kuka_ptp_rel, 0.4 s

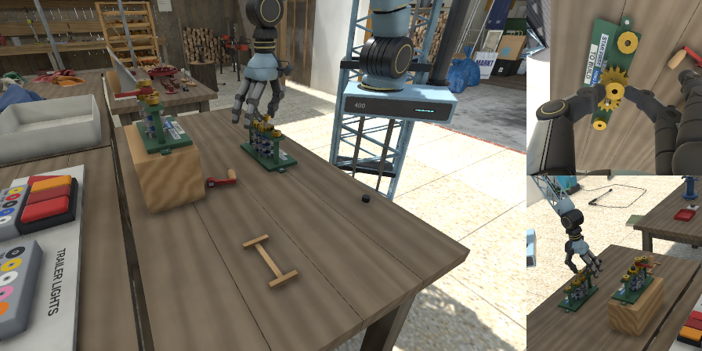R joints 33 12 -11 128 4 39 -21, 404 -331 164, 0 -1 -100, 89 -45 1, 23, tips 0 -23 176, 30 98 175, 0 23 178, -30 95 176. Torso joints 450. Base. Camera 1179 -36 436, -79 -31 -52, -36 93 -2

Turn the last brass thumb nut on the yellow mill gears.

PTP_REL {A1 5.11, A2 -0.07, A3 5.73, A4 -0.16, A5 -2.19, A6 0.23, A7 -34.57}
GRIP(7.8)
SET_index({index_x 0.0, index_y -1.7, index_z 0.4})
